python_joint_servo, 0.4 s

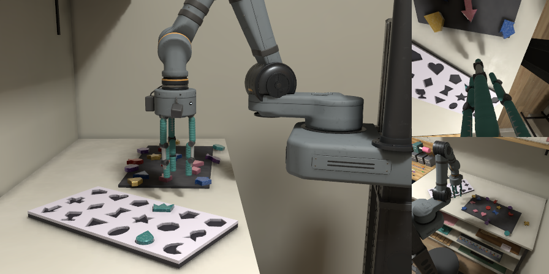R joints -1 -28 12 139 -9 34 45, 426 119 901, 0 0 -100, -43 -90 0, 47. Torso joints 731. Base. Camera 73 1086 1197, 27 -94 -20, -96 -28 0
arm.servo_j([-0.015, -0.489, 0.205, 2.419, -0.149, 0.597, 0.788])
arm.gripper.move(0.047)
torso.move(0.731)
base.move(0.000, 0.000, 0.000)

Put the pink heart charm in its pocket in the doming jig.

arm.servo_j([0.194, -0.523, 0.200, 2.432, -0.143, 0.594, 0.301])
